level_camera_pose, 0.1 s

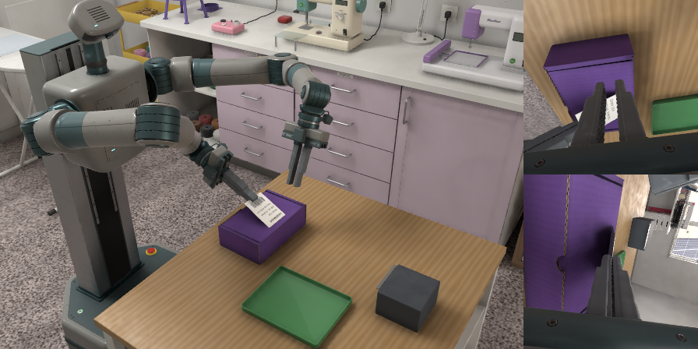R -55 877 1262, 72 42 -56, 33 -91 -25, 0. L 68 853 1307, -25 91 -33, 79 0 -61, 14. Base. Camera 993, -2 53 85, 100 3 0
R486719565572542444533409475000 L517713577475591467579500439014 B500500500

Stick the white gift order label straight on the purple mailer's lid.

R485724567572542444533409474000 L510714567474591466579500439014
